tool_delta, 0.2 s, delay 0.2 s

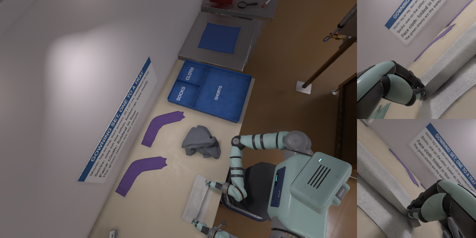R 77 1188 39, -43 88 18, -82 -47 32, 0, tips 11 34 105, 18 42 105, 3 41 105. L -10 1189 -173, -43 89 18, 82 46 -33, 0, tips 15 -37 103, 18 -47 105, 5 -42 103. Base. Camera 1213, -9 92 39, 100 10 0

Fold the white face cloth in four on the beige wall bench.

R499497497t508542471i496473482m501486491 L499497499501499500500t504466476i497527484m499508496 B500500500
